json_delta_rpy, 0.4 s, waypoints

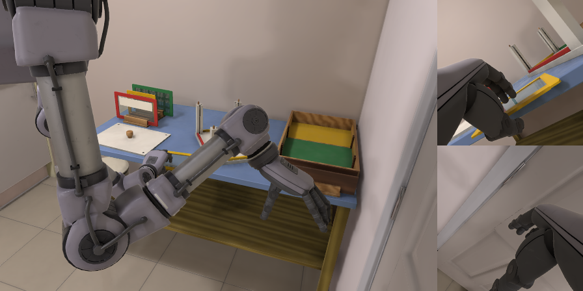R 420 -295 225, -2 -20 -98, 80 -59 11, 96, tips 15 -12 123, 26 105 124, 5 106 125, -16 106 122, -40 102 103. L 322 342 5, 41 58 -71, -40 -58 -71, 35, tips 15 -23 124, 23 -72 126, 5 -72 125, -13 -73 122, -34 -73 110. Base. Camera 46 -731 673, 37 81 -46, 92 -40 4

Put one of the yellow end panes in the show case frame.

{"right": {"position": {"x": -0.2, "y": -0.1, "z": 0.0}}, "left": {"position": {"x": -0.5, "y": -1.0, "z": -0.1}, "rotation": {"roll": -0.1, "pitch": 0.1, "yaw": 0.0}, "grip": 0.30, "thumb": {"thumb_x": 0.0, "thumb_y": -3.4, "thumb_z": 0.0}, "index": {"index_x": -0.5, "index_y": 5.3, "index_z": 0.0}, "middle": {"middle_x": 0.0, "middle_y": 4.1, "middle_z": -0.4}, "ring": {"ring_x": 0.0, "ring_y": 4.5, "ring_z": 0.0}, "little": {"little_x": 1.0, "little_y": 3.5, "little_z": 0.0}}}
